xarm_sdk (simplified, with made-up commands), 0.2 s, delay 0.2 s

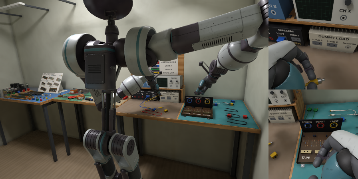R 414 -412 1045, -16 57 -80, 94 -17 -31, 10, tips 24 37 134, 26 79 135, 9 54 92. L 617 -97 957, -3 -47 -88, -85 -45 27, 0, tips 24 -45 134, 30 -70 136, 8 -56 78. Base. Camera -743 -476 1383, 88 41 -24, 41 -91 -6
right.set_servo_cartesian([414.4, -412.1, 1045.0, -159.1, -30.6, 69.0])
right.set_gripper_position(70)
right.move_thumb(24.1, 36.7, 133.7)
right.move_index(26.0, 79.5, 135.3)
right.move_middle(8.6, 54.3, 92.5)
left.set_servo_cartesian([617.1, -97.1, 957.0, 163.1, -22.4, -55.4])
left.set_gripper_position(0)
left.move_thumb(24.5, -44.6, 133.5)
left.move_index(30.1, -69.8, 135.6)
left.move_middle(8.5, -56.3, 78.4)
base.move(0.0, 0.0, 0.0)

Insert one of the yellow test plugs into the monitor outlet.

right.set_servo_cartesian([414.7, -411.9, 1044.6, -159.1, -30.5, 69.0])
right.set_gripper_position(72)
right.move_thumb(24.9, 36.0, 133.5)
right.move_index(25.6, 79.4, 135.2)
right.move_middle(8.6, 54.3, 92.6)
left.set_servo_cartesian([615.5, -144.6, 938.4, 158.3, -21.1, -25.7])
left.move_thumb(27.3, -62.3, 124.1)
left.move_index(30.2, -52.9, 125.3)
left.move_middle(8.5, -56.3, 78.1)
